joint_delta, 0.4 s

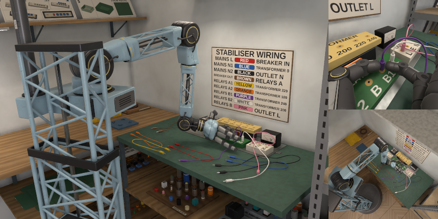R joints 24 76 5 107 48 -80 90, 638 -427 895, 31 -91 -26, -95 -32 -2, 9, tips 0 -18 158, 30 117 163, 0 14 160, -30 116 164. Torso joints 706. Camera -857 -792 1505, 85 45 -29, 45 -89 -5

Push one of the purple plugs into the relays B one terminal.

R500493496495509521463506t500498500i500508494m500504501r500509493
